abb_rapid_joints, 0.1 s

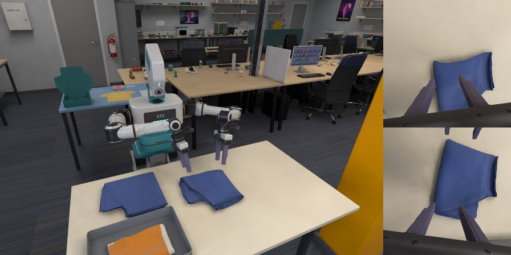R joints 100 12 -87 93 -91 83 -10, 471 50 873, 22 17 -96, 97 1 23, 62. L joints 82 60 -65 110 -92 93 -41, 478 258 872, 23 -15 -96, 97 1 23, 62. Torso joints 215. Base. Camera 1405 -305 1635, -82 34 -46, 37 93 1
T_ROB_R: MoveAbsJ [100.2,12.1,-87.3,93.3,-91.2,82.6,-9.5], vmax, fine, tool0;
T_ROB_R: g_MoveTo 62.2;
T_ROB_L: MoveAbsJ [81.9,60.2,-64.7,110.2,-91.7,93.1,-41.4], vmax, fine, tool0;
T_ROB_L: g_MoveTo 62.2;
Set_torso [215.4];
Set_base [0.0,0.0,0.0];

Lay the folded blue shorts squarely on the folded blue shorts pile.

T_ROB_R: MoveAbsJ [100.1,12.5,-87.0,94.2,-90.0,83.4,-9.1], vmax, fine, tool0;
T_ROB_L: MoveAbsJ [81.9,60.2,-64.7,110.8,-90.9,94.0,-40.6], vmax, fine, tool0;
